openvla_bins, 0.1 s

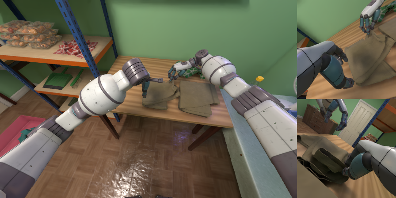R 181 -158 833, -41 60 69, -91 -18 -38, 0, tips 22 46 154, 30 63 155, 5 58 152. L -21 -55 656, 0 62 78, -5 78 -62, 64, tips 22 -16 153, 30 -100 154, 6 -100 155. Base. Head 0 52. Camera 1386, 0 -62 -78

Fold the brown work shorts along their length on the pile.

128 126 127 128 128 128 0 128 128 128 128 128 128 128 128 128 128 128 128 128 128 128 139 128 128 128 128 128 128 128 128 128 128 128 128 128 128
